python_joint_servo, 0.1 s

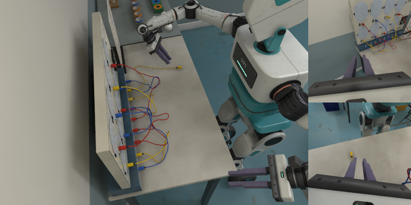R joints 85 57 -92 69 -67 111 -139, 397 -384 105, -51 26 -82, 45 89 1, 24. L joints 117 130 -86 130 -68 63 -19, 354 433 306, 81 -30 -50, -34 -94 0, 24. Torso joints 342. Base. Camera 597 626 1087, -5 -59 -81, -98 18 -8
right.servo_j([1.492, 1.002, -1.612, 1.200, -1.176, 1.932, -2.430])
right.gripper.move(0.024)
left.servo_j([2.035, 2.272, -1.494, 2.276, -1.184, 1.094, -0.330])
left.gripper.move(0.024)
torso.move(0.342)
base.move(0.000, 0.000, 0.000)

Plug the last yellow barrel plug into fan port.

right.servo_j([1.440, 1.025, -1.641, 1.272, -1.276, 1.912, -2.615])
left.servo_j([2.035, 2.272, -1.494, 2.276, -1.183, 1.094, -0.331])
